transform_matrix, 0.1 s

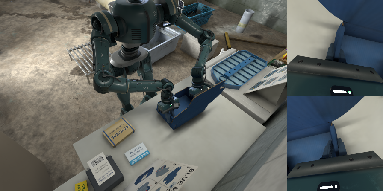R 541 -122 46, 43 -4 -90, -6 -100 2, 18. L 551 113 28, 41 -2 -91, -7 -100 -2, 9. Base. Camera 803 -549 802, -49 41 -77, 60 80 4
right matrix: 0.900 -0.059 0.431 0.541 -0.045 -0.998 -0.042 -0.122 0.433 0.018 -0.901 0.046; gripper: 0.018
left matrix: 0.910 -0.071 0.409 0.551 -0.071 -0.997 -0.015 0.113 0.409 -0.015 -0.913 0.028; gripper: 0.009
base: 0.000 0.000 0.000

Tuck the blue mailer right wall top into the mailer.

right matrix: 0.906 -0.076 0.417 0.542 -0.043 -0.995 -0.087 -0.127 0.421 0.061 -0.905 0.043; gripper: 0.009
left matrix: 0.899 -0.072 0.432 0.551 -0.076 -0.997 -0.009 0.113 0.432 -0.025 -0.902 0.020; gripper: 0.000
